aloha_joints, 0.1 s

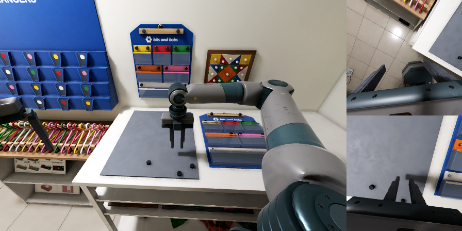R joints 95 63 -93 121 -88 90 95, 504 -339 866, 0 0 -100, -60 -80 0, 32. L joints 108 32 -90 96 106 -98 64, 608 156 1018, 0 0 -100, 0 -100 0, 128. Torso joints 593. Base. Head -35 33. Camera 128 -52 1339, 69 -48 -55, -57 -82 0
[1.882, 0.567, -1.574, 1.669, 1.848, -1.707, 1.122, 1.00, 1.657, 1.096, -1.626, 2.113, -1.533, 1.571, 1.665, 0.25, 0.593, 0.000, 0.000, 0.000, -0.611, 0.575]

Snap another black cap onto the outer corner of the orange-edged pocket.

[1.883, 0.567, -1.574, 1.670, 1.848, -1.706, 1.123, 1.00, 1.638, 0.902, -1.607, 2.104, -1.531, 1.560, 1.849, 0.25, 0.593, 0.000, 0.000, 0.000, -0.609, 0.576]
